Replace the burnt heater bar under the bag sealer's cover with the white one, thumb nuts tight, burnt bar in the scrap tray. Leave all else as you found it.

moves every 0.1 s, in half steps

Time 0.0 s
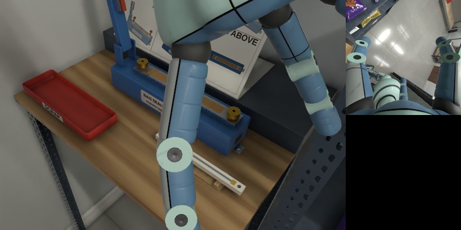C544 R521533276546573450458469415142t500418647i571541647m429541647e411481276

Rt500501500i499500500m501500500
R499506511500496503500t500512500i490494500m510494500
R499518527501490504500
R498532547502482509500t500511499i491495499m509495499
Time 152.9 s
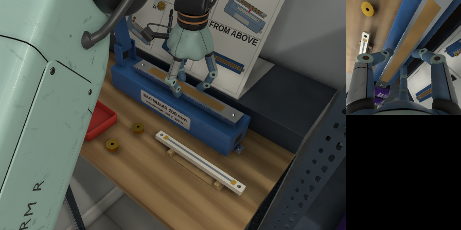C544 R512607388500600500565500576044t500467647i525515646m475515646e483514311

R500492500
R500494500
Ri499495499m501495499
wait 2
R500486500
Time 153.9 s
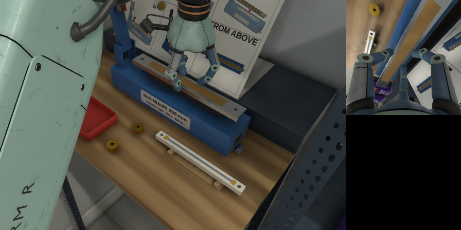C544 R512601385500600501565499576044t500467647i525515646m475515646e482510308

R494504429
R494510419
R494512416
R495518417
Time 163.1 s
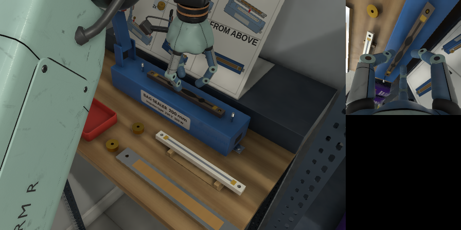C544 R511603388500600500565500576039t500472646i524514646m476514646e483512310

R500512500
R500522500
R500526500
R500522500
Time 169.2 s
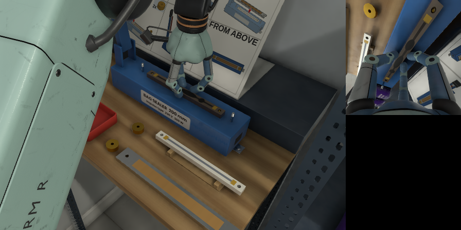C544 R511609387499600498565503576021t500479646i515509645m485509645e484516312

R500492500
R500490500
R500492500
R500492500
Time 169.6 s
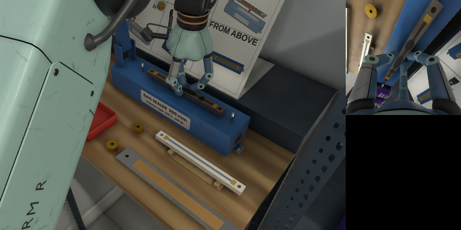C544 R511608387499600498565503576021t500479646i515509645m485509645e484515312

R500494500
R500496500
Rt500505498i500496499m500497499
hold
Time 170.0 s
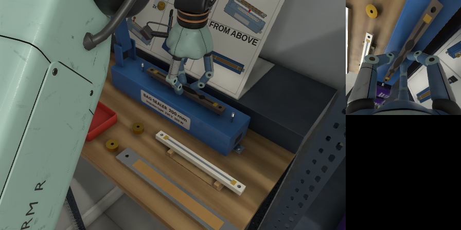C544 R511607387499600498565503576021t500479646i515509645m485509645e484515312

hold
R500484500
R499470498
R487468498
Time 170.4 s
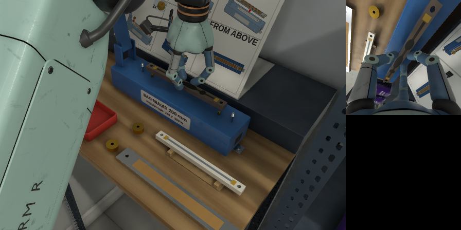C544 R511603387499600498565502576021t500479646i515509645m485509645e483514311

R472476498
R442488494
R417502492i500497500m499496500
R406510491
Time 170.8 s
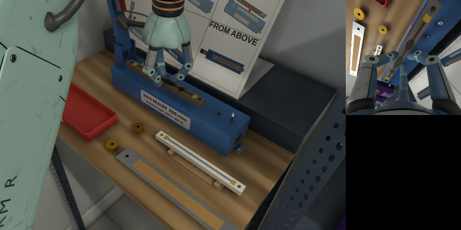C544 R497601386499600498565502576022t500479646i515509645m484509645e478509309

R401512492
R402514497
R403518501i497498499m503498499
R405522505
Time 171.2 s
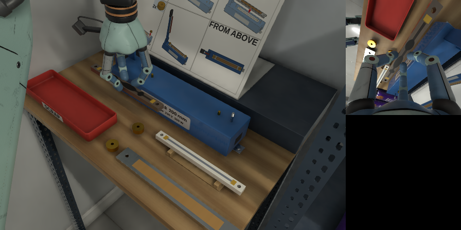C544 R475605386499600498565502576021t500479646i514509646m485509645e469507308

R406526510
R405528513
R405528513500498500500
R410528514
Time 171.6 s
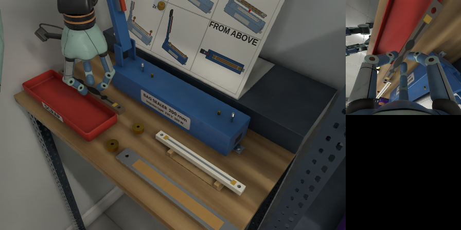C544 R455611389499600497564502577021t500479646i514510646m485509645e461510312

R417526513
R435520511
R456512506
R477506504t500504499i499496499m501497499
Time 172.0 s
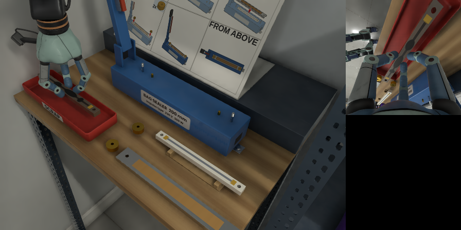C544 R442615392499600497564503577021t500479646i514510646m485509645e455514315

hold
hold
Rt500505498i498498498m502498499
R500502500502500499500
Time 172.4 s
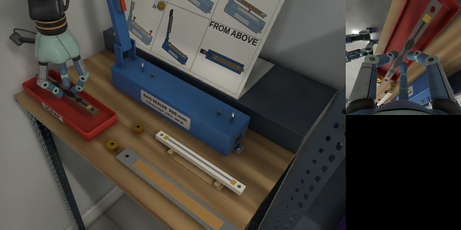C544 R442615392499600498564502577021t500478647i514509645m485509645e454515316

R500514500503500497500
R499526498506502498500
R500534500
R500534500502500499500
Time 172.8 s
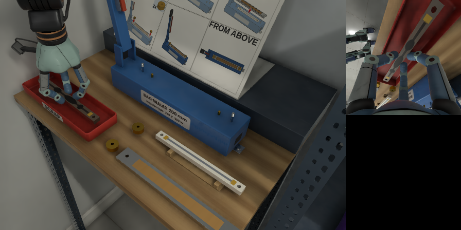C544 R442621392501600500565499576021t500479646i514509645m485510645e454515316

R500528500
R500518500t500503499i499498500
R502508499t500501500i500499500m500499500
Rt500499500i501501500m499501500
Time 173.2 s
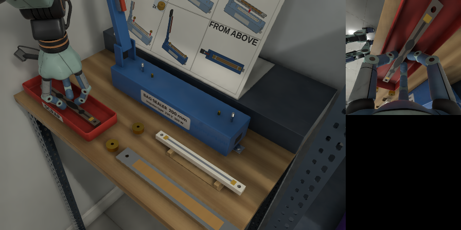C544 R442625392501600500565499576022t500478647i515510645m485510645e453517318

R500500500t500497500i503502500m497502500
Rt500496500i504502500m496502500
hold
Ri503501500m496501500
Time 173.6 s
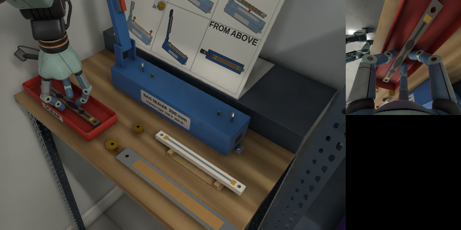C544 R442625392501600500565499576030t500474647i518512645m482512646e454517318

Ri503501501m496501501
Ri503501501
Ri503501501
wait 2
R500482500m499500500
